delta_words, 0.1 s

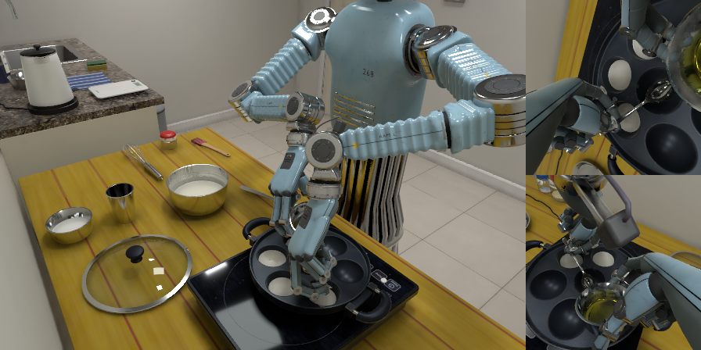R 99 521 678, 51 86 -2, -63 36 -69, 83, tips 16 35 127, 27 137 127, 7 132 127, -10 65 58, -22 62 51. L 131 541 522, 70 70 -13, 68 -59 44, 3, tips 20 -97 119, 25 -116 127, 6 -116 127, -10 -63 64, -21 -62 56. Camera 1458, 0 52 86, 100 0 0

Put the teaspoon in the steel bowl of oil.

R right 0 close 15t501510502i499490500m500492499r500500500l501500500 L right 0 open 1t499501501i501501500m500500500r500500501l501500500
